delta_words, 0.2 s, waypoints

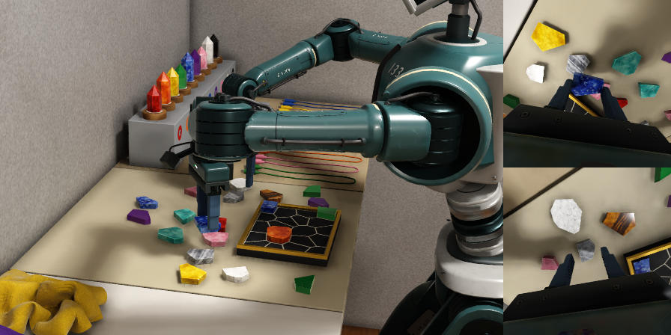R -12 665 1687, 0 100 -1, 92 0 -40, 50. L -64 640 1419, 0 100 0, -35 0 94, 54. Base. Camera 715, 1 35 94, 100 -3 0

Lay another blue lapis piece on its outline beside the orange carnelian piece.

R right 0 tipaway 0 L right 82 down 2 away 62 cw 23 close 5 B499500500
